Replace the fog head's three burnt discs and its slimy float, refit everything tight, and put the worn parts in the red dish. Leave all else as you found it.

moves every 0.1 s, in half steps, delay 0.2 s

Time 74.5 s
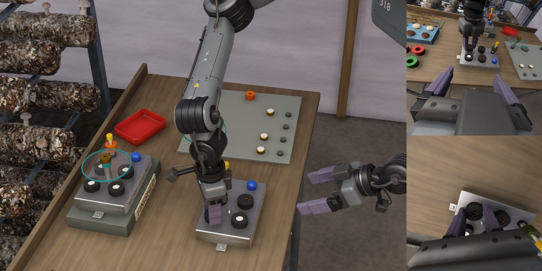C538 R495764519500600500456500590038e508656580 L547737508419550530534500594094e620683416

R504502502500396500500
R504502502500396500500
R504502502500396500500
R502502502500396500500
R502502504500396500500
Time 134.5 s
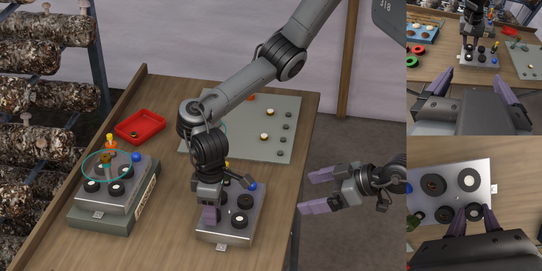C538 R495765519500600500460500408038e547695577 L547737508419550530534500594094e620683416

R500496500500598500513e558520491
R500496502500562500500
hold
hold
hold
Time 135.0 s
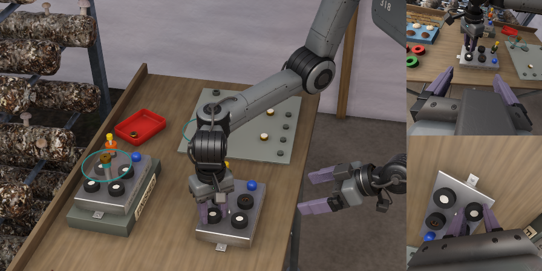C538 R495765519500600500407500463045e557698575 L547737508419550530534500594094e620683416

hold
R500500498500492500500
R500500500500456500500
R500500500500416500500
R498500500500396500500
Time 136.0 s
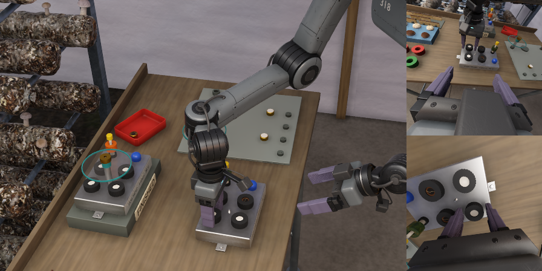C538 R495764519500600500486500401051e545694578 L547737508419550530534500594094e620683416

R500500500500396500500
R500500500500394498500
R500498500500394498500
R500498500500396500500
R500500500500394500500
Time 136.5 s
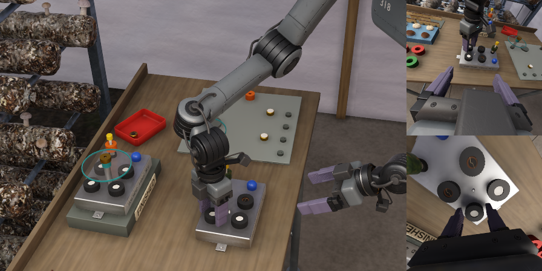C538 R495764519500600500577500436051e534687582 L547737508419550530534500594094e620683416

R500500500500394500500
R498500498500394500500
R500500500500394500500
R500500500500394500500
R500500500500394500500
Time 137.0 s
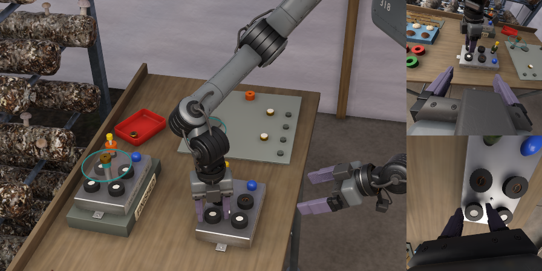C538 R495765519500600500595500531051e526681584 L547737508419550530534500594094e620683416

R500498500500394500500
R500498500500394498500
R500500500500394498500
R500500500500396500500
R500500500500396500500
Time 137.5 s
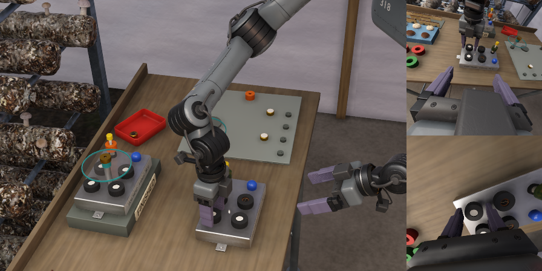C538 R495764519500600500524500597051e520675585 L547737508419550530534500594094e620683416

R500500500500394500500
R500500498500392500500
R500500500500394500500
R500498500498394500500
R500498500500394500500e488482499
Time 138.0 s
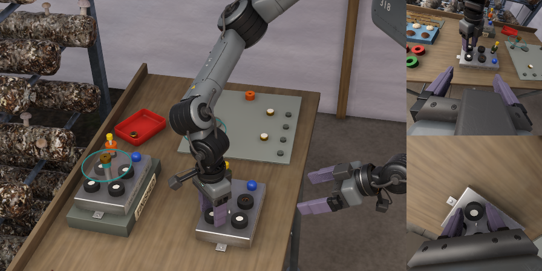C538 R495765519500600500431499572051e515668584 L547737508419550530534500594094e620683416

R500500500500394500500
R502502498500400498500
R498500500500438500500
R500498500500480500500
hold
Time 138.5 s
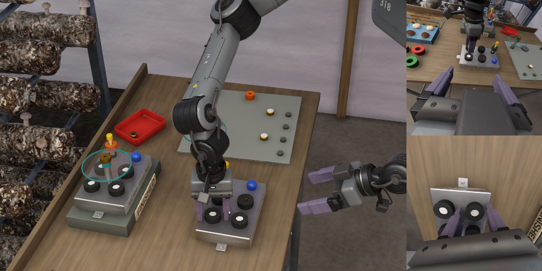C538 R495765519500600500401500486051e511663583 L547737508419550530534500594094e620683416

R500500500500500500460
R498500500500500500460
R500500500500502500460
R500500500
R500500500500500500460
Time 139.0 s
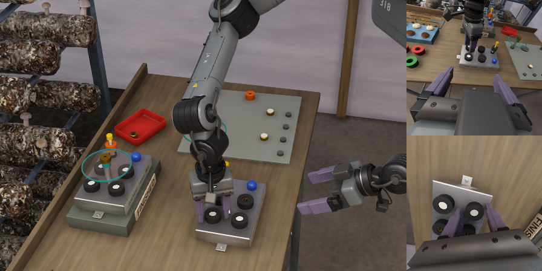C538 R495764519500600500402500483049e511663583 L547737508419550530534500594094e620683416

R500500500500500500490
R500500500500500500490
R500500500500500500490
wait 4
R500500500500546500500
R500500500500592500500
R500500500500606500500
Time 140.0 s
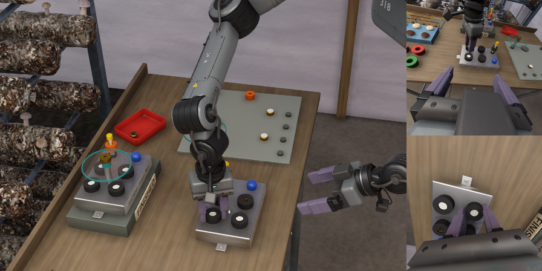C538 R495764519500600500400500497038e512664584 L547737508419550530534500594094e620683416

R500500500500608500500
R500500500500610500500
R500500500500608500500
R500500500500608500500
R500500500500608500500
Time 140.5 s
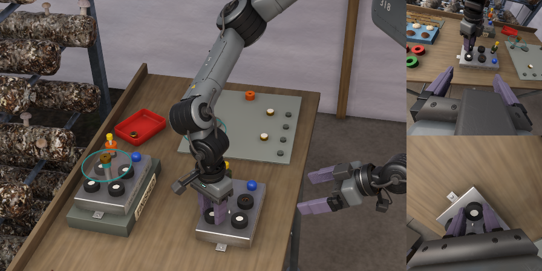C538 R495764519500600500445500584038e517671585 L547737508419550530534500594094e620683416

R500500500500608500500
R500500500500610500500
R500500500500608500500
R500500500500608500500
R500500500500610500500
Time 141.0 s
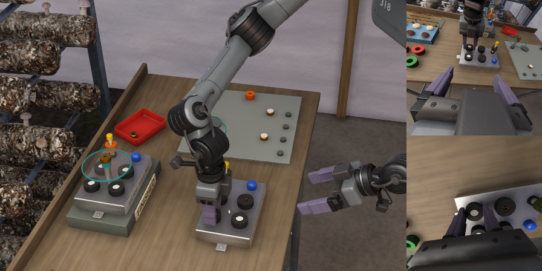C538 R495764519500600500544500590038e522677585 L547737508419550530534500594094e620683416

R500500500500610500500
R500500500500608500500
R500500500500608500500
R500500500500610500500e532526492
R500500500500608500500
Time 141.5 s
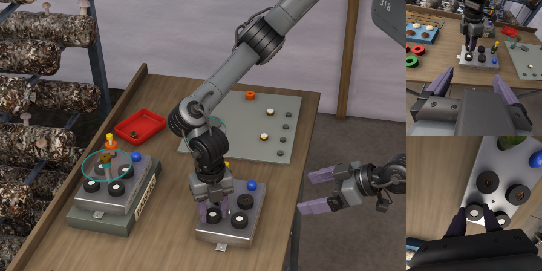C538 R495765519500600500600500508038e528683584 L547737508419550530534500594094e620683416

R500500500500608500500
R500500500500610500500
R500498500500608500500
R500498500500608500500
R498498498500608500500e559532477
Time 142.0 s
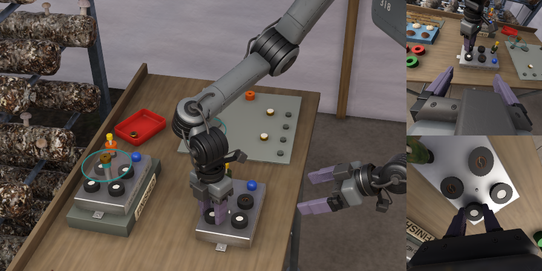C538 R495765519500600500558500418038e537689581 L547737508419550530534500594094e620683416

R500498500500608500500e579538473
R500498500500608500500
R500498500500608500500
R500498500500608500500
R500498502500602500500
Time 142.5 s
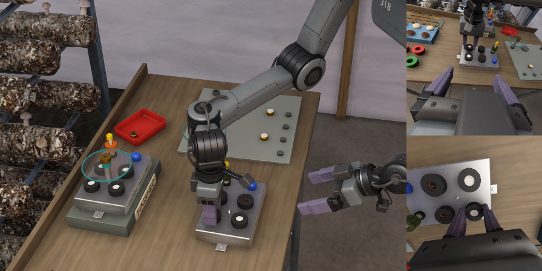C538 R495765519500600500460500409038e553697576 L547737508419550530534500594094e620683416

R500498502500564500500
hold
hold
R500498502500522500500
R500498502500538500500
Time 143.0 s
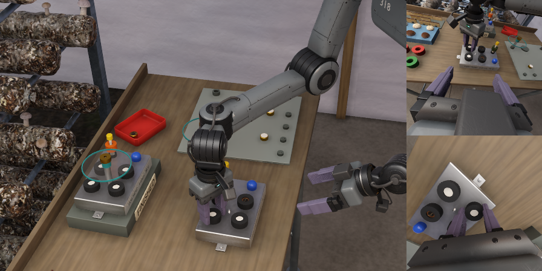C538 R495765519500600500422500438038e559699575 L547737508419550530534500594094e620683416

R500498502502528500500
hold
hold
R500500500500502500514
hold
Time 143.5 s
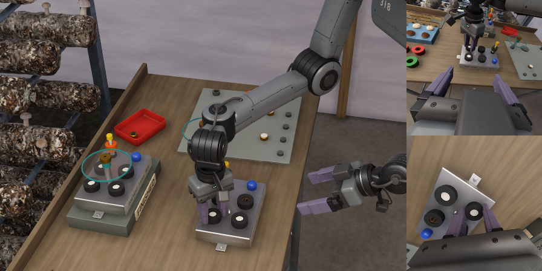C538 R495765519500600500412500452038e560699575 L547737508419550530534500594094e620683416

hold
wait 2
R500498498
hold
R500500500
hold
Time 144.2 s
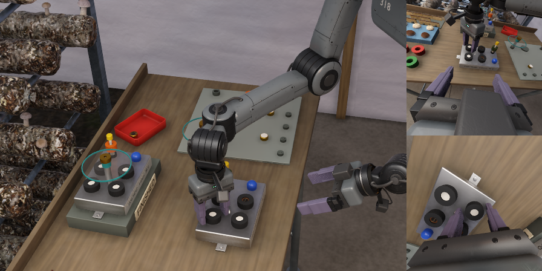C538 R495764519500600500412500453052e560699575 L547737508419550530534500594094e620683416

hold
R500486500
R500470502500502502500
R502456506500516502500
R505452520500530500500
R513470543500536498500
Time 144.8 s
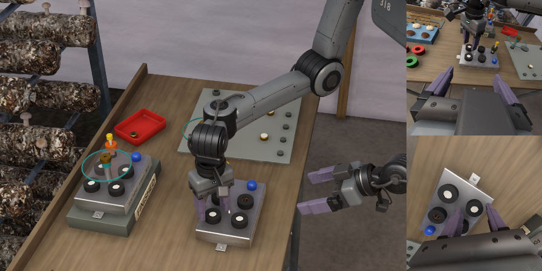C538 R495759520499600500410499457052e564700573 L547737508419550530534500594094e620683416

R518496565502536500500
R518520565502536500500
R515532553500538500500
R508522528500548500500
R502510508500554500500
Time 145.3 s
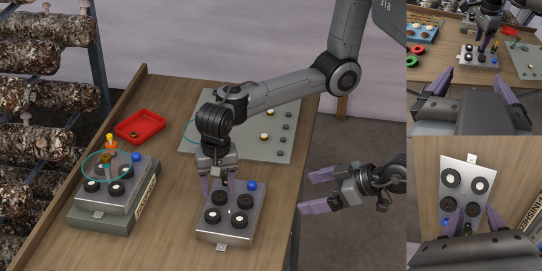C538 R499758534500600500400500491052e574703579 L547737508419550530534500594094e620683416

R498514500500538500500
R500526500
R500524500
R500514500
R500506500
